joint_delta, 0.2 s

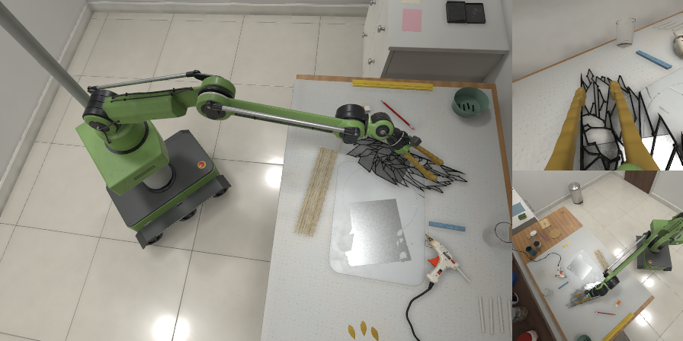R joints 45 75 102 -36 35 -138, 865 -935 32, 34 -82 -47, -92 -39 1, 49. Torso joints 49. Camera 197 -999 1135, 15 38 -91, 80 -59 -11

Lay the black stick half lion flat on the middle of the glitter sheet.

R506518481506495492500
